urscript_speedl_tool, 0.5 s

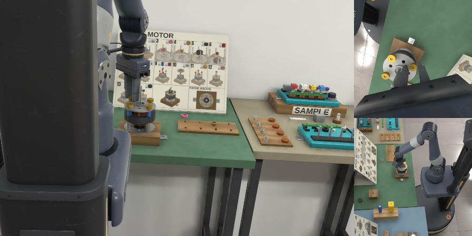R -112 369 1038, 0 100 0, -66 0 75, 26. Base. Camera 491, 3 38 92, 100 -7 0

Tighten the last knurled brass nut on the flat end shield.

speedl(in_tool([0.000, 0.001, -0.001, 0.00, 0.00, -0.01]), a=5)
rq_move(254)
set_base([0.000, 0.000, 0.000])
